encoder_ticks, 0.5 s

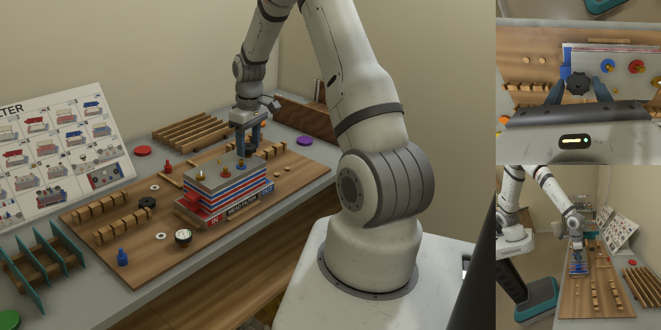R joints 47 39 103 0 37 150, 426 -395 149, 0 0 -100, 29 96 0, 55. Torso joints 589. Base. Camera 55 580 703, 31 -81 -50, -93 -36 1
2584,2497,3222,2046,2474,3752,55,589,0,0,2048

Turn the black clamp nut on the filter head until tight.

2584,2496,3222,2045,2472,3100,55,589,0,0,2048
